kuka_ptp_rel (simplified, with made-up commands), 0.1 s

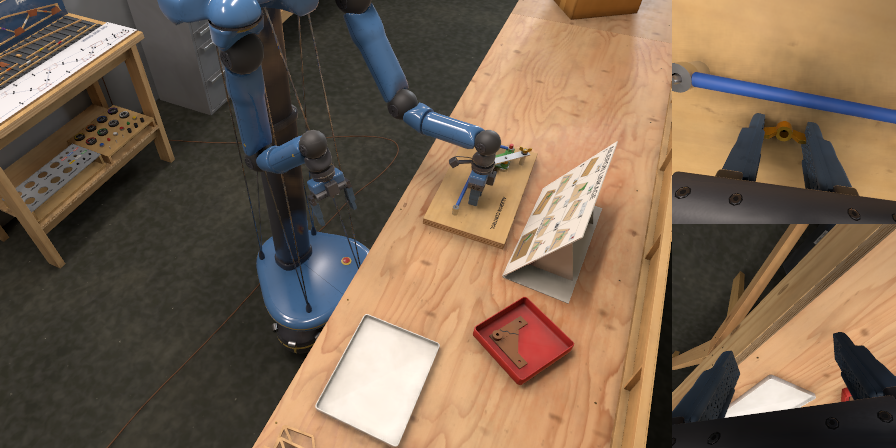R joints 0 -7 140 0 -113 18, 412 -215 169, 35 0 -94, 28 95 10, 94. L joints 0 30 70 0 -99 18, 611 217 47, 0 0 -100, -32 95 0, 39. Torso joints 838. Base. Camera 1172 -944 1286, -49 46 -74, 72 70 -3

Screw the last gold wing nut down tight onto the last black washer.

L: PTP_REL {A1 0.31, A2 -0.13, A3 1.20, A4 0.00, A5 -1.03, A6 4.69}
L: GRIP(0.5)
